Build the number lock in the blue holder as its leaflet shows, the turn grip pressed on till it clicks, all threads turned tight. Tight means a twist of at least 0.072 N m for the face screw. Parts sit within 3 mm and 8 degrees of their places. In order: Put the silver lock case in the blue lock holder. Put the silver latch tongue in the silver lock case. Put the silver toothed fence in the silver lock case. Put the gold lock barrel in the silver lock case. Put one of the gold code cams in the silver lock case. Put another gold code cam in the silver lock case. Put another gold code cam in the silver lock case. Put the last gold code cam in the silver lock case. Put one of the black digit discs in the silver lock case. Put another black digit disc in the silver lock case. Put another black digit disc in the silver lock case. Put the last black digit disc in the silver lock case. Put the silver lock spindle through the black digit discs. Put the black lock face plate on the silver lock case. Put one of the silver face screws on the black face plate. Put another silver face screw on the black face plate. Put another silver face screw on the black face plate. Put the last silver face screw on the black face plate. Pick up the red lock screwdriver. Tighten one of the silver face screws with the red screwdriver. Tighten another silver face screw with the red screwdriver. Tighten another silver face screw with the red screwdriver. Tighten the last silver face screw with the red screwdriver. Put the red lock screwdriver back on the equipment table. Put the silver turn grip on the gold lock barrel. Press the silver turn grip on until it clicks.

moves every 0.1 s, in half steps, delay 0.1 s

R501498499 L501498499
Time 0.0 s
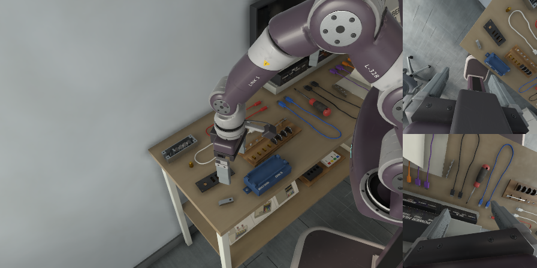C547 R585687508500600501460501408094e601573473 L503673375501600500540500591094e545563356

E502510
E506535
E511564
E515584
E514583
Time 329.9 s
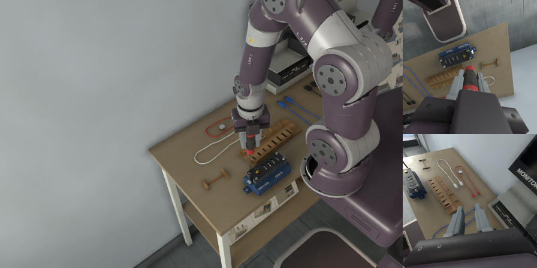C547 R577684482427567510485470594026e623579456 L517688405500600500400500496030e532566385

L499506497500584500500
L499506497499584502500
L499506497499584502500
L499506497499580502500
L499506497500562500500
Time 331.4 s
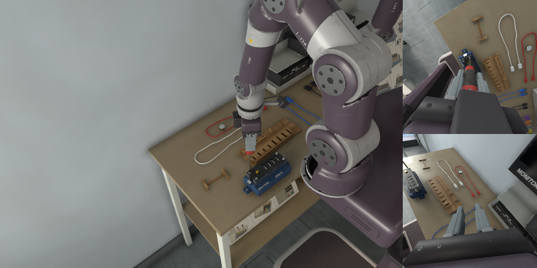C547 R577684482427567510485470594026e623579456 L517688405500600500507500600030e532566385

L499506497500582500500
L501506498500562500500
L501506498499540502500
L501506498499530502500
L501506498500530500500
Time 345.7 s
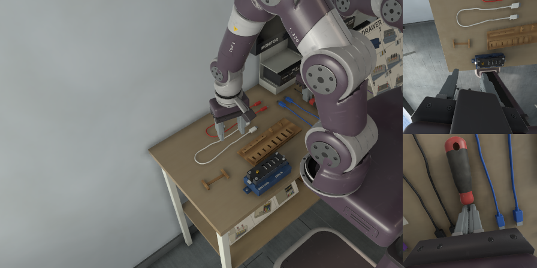C547 R582736505503600495413500451005e597619477 L503677406500600500594500534052e529560381

hold
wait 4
R501498498500500500517 L499504508500498500497
R501496498 L499512521500498500497
R500486500 L498526542500496500500
R501472498 L495538564500492500500
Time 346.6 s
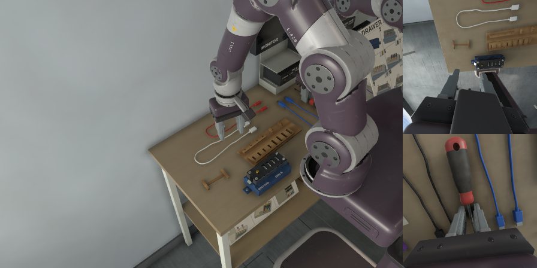C547 R582736505503600495413500451022e597619477 L503679409501600500594500535049e528561383

R501450498 L491552586502490501500
R501428498502500501500 L490562600502488501500
R508410490504500501500 L491566609502486501500
R516406478504500501500 L491566611502486501500
R529422459503500503500 L491566611504486501500
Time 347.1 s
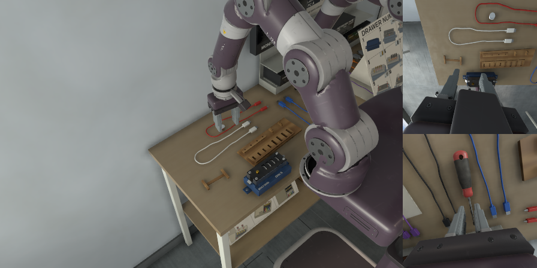C547 R583721505502600497413500451022e599605474 L500693432501600499590500544049e522576402

R540444446503500503500 L491568611504486501500
R544468441 L491570609504484501500
R538486447500500500500 L490568607504482501500
R525496464 L491566592504484501500
R513498481500500500500 L494562572
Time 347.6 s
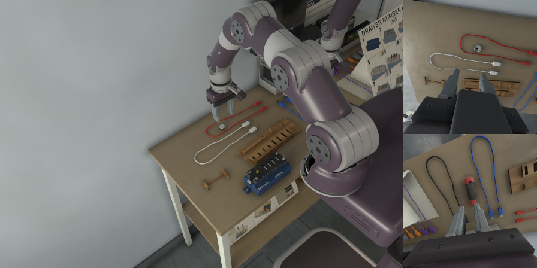C547 R592709492500600500413500451022e605588466 L498712461501600498582500557049e520603420

R506498489 L496552543504496501500
L497538520
L498520506
L500508500
L501502498
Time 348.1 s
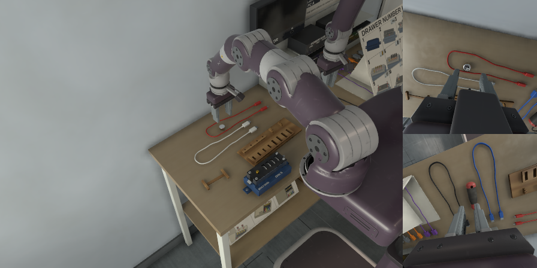C547 R594709490500600500413500451022e606587466 L496724472500600499580500560049e520621425

hold
hold
hold
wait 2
L498506495500500500487
L496516492
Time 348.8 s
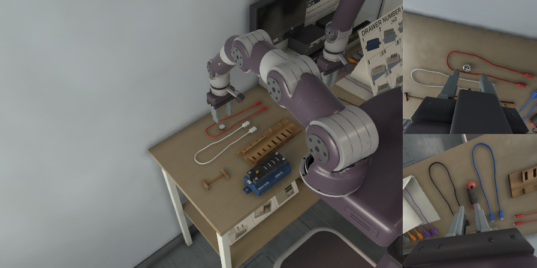C547 R594709490500600500413500451022e606587466 L496725472500600500580500560047e520621425

L495532490
L495544490
L496544492
L498534495
L499520497
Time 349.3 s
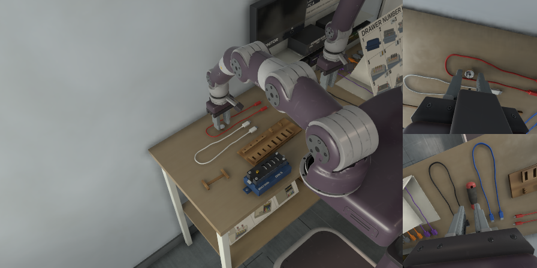C547 R594709490500600500413500451022e606587466 L495735470500600500580500560036e519629425

L501510498
hold
hold
L501496498500498500464
hold
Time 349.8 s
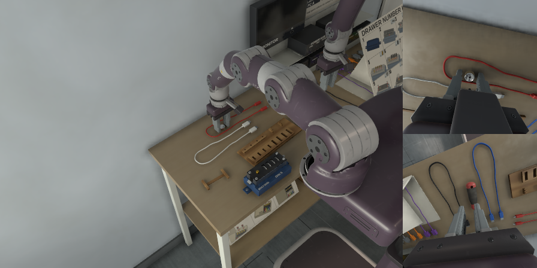C547 R594709490500600500413500451022e606587466 L495737470500600500580500560036e519632425

L501498498
hold
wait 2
L501486496
L501472496
L501446496
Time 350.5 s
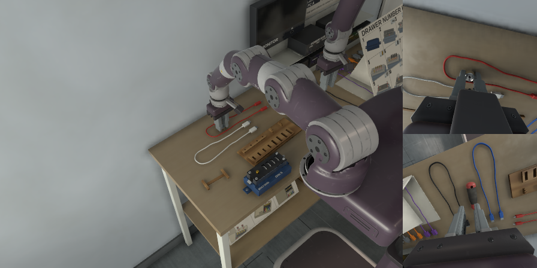C547 R594709490500600500413500451022e606587466 L495736471500600500579500561022e519631425

L503426491
L509416475
L517420457
L528434432
L536454409498502499500
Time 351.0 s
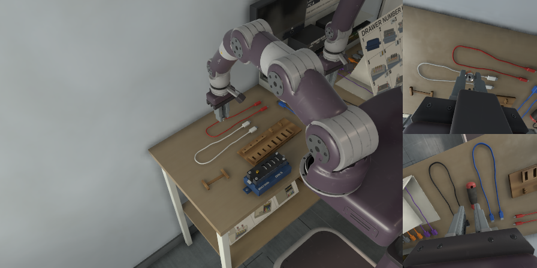C547 R594709490500600500413500451022e606587466 L497718466500600501579500561022e520610423

L543474390
L549488379
L551496374
L551498374
L553498374
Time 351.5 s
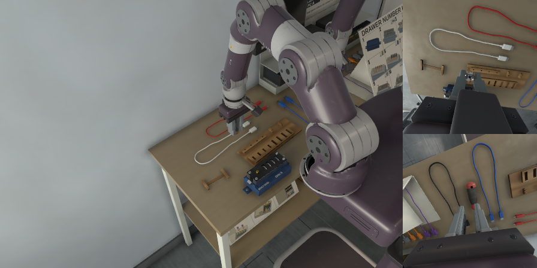C547 R594709490500600500413500451022e606587466 L509712438499600501580500560022e523590413

L551498378499500497500
L545504391
Re501500498 L536510411e491502490
L524518438
L514520465
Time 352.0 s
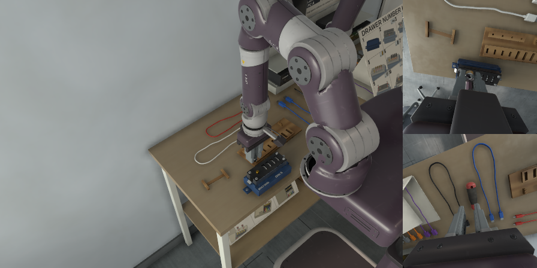C547 R594708490500600500413500451022e606587466 L521712409500600501580500560022e523585405

L508516484
L503506492
L501502496
hold
hold
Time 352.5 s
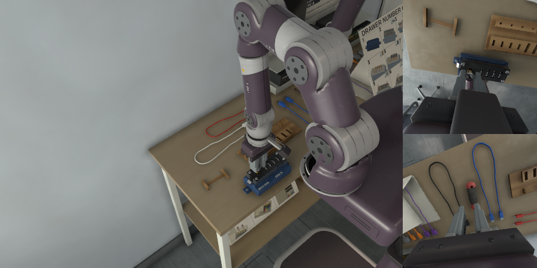C547 R594709490500600500413500451022e606588465 L523716405500600500580500560022e522588406

hold
hold
hold
L500498500
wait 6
L501502498
L501506498
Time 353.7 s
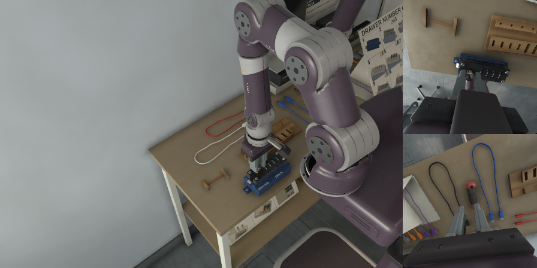C547 R594709490500600500413500451022e606588465 L523716405500600500580500560022e522588406

L501506498500502500500
L501506498
L501508498
L501508496
L501508498
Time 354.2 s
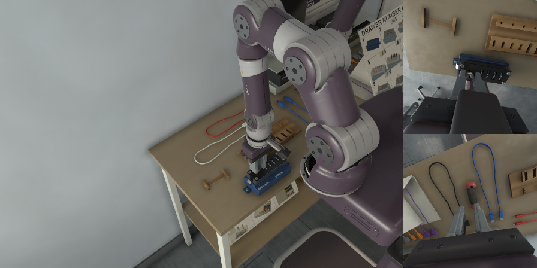C547 R594709490500600500413500451022e606588465 L523718405500600500580500559022e521590407

L501508498
L501508498
L501506498
L501506498
L501506498
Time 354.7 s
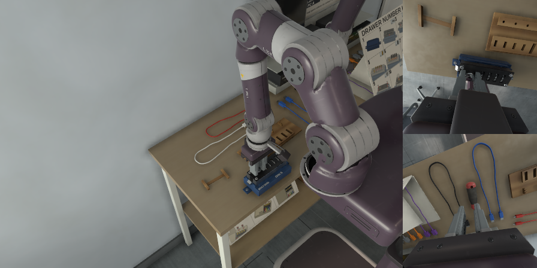C547 R594709490500600500413500451022e606588465 L523720405500600500580500559022e521593408

hold
L501498498
hold
hold
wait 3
L501500498500500500510
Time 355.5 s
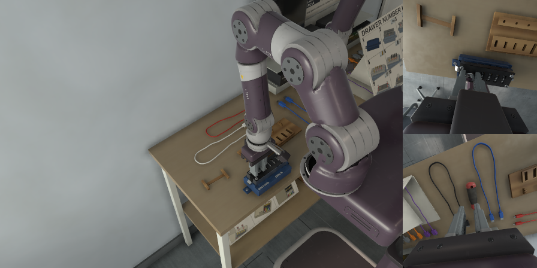C547 R594709490500600500413500451022e606588465 L523721405500600500580500559022e520593409

L500500500500500500509
L500498500
L501490498
L501482498
L501482498
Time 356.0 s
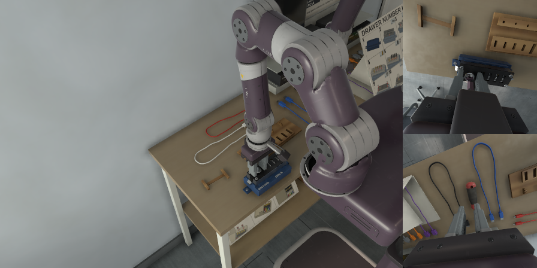C547 R594709490500600500413500451022e606588465 L523720405500600500580500559031e521593408

L501488498
hold
hold
L501500498500500500469
hold
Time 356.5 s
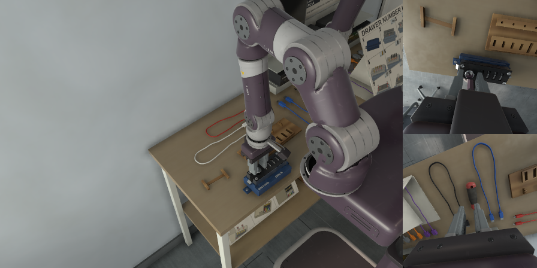C547 R594709490500600500413500451022e606588465 L523718405500600500580500559030e521590407

L501498498
hold
L501500498
L501504498
L501508498
L501508498
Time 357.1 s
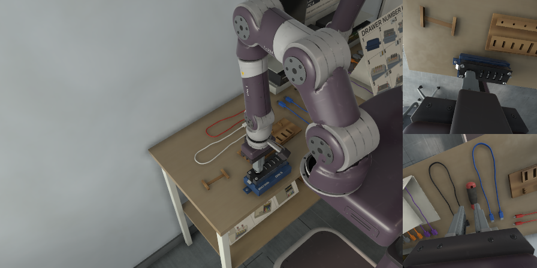C547 R594709490500600500413500451022e606588465 L523718405500600500580500559000e521591408

L500508500
L500508500
L500510500
L500514500
L500514500
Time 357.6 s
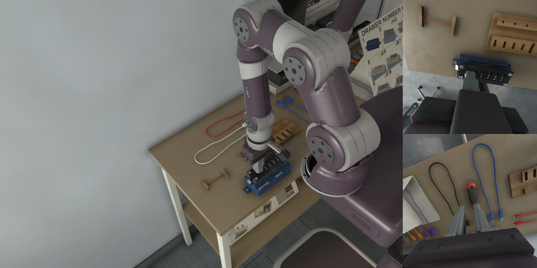C547 R594709490500600500413500451022e606588466 L523720405500600500580500559000e521592408

hold
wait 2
L500506500
L500498500
L500492500
L501488498502500501531
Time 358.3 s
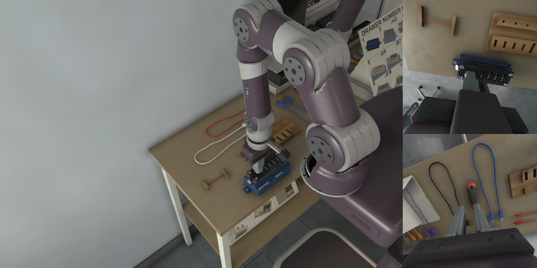C547 R594709490500600500413500451022e606588465 L523720405500600499580500559000e521592408

L503490497
hold
L501498498
hold
L500508500
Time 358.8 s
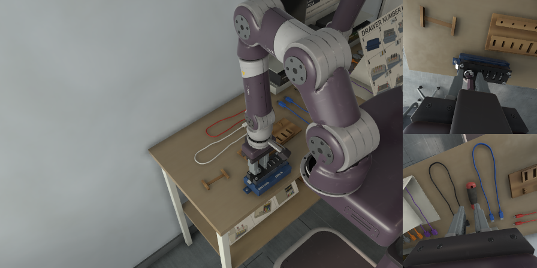C547 R594708490500600500413500451022e606587465 L523718405500600500580500559031e521591407

L501516498
L501514498
L501508498
L501504498
hold
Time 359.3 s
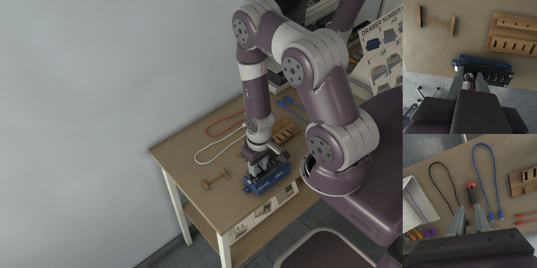C547 R594708490500600500413500451022e606587465 L523721405500600500580500559031e521593409

hold
L501500498500500500469
hold
hold
L501498498
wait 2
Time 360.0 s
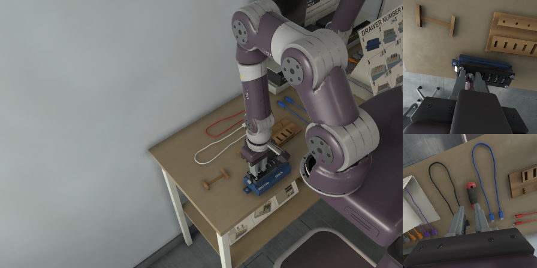C547 R594709490500600500413500451022e606587465 L523721405500600500580500559022e521594409

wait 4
L501496498
L501494498
hold
hold
hold
L501498498
L501500498500500500511
L501500498
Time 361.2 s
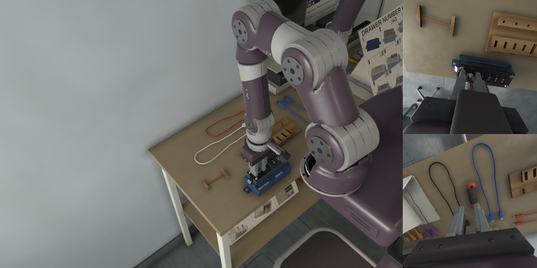C547 R594708490500600500413500451022e606587465 L523721405500600500580500559022e521594409

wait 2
L501498498
L501490498
L501478498
L501458498
L502440501500500500507
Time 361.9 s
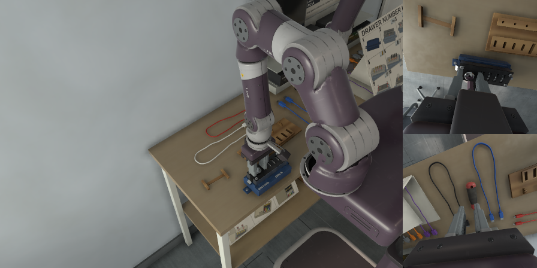C547 R594709490500600500413500451022e606588465 L523719405500600500580500559033e521592408

L507430511
L509430522
L513446536
L516466544
L516484539
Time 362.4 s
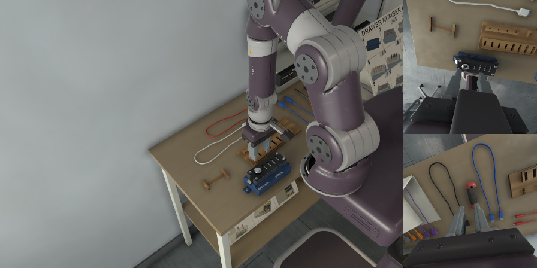C547 R594708490500600500413500451022e606588465 L524703410500600500580500559040e529576402

L511494529
L507498515
L504498506
hold
L500498500
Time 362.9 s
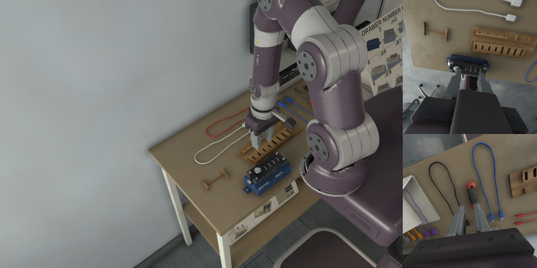C547 R594709490500600500413500451022e606588465 L527701417500600500580500559040e533575404

hold
hold
hold
hold
hold
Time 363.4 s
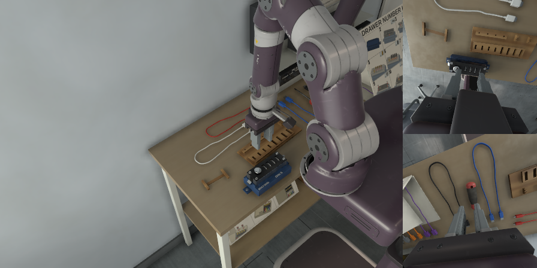C547 R594709490500600500413500451022e606588465 L527701417500600500580500559040e533575404

hold
hold
hold
hold
hold
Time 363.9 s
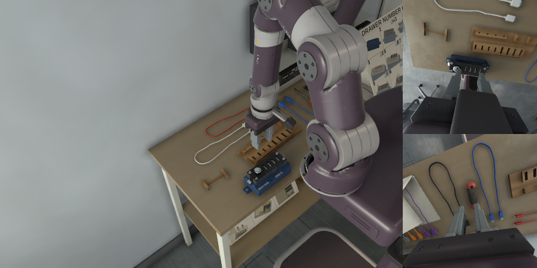C547 R594709490500600500413500451022e606588465 L527701417500600500580500559040e533575404

done
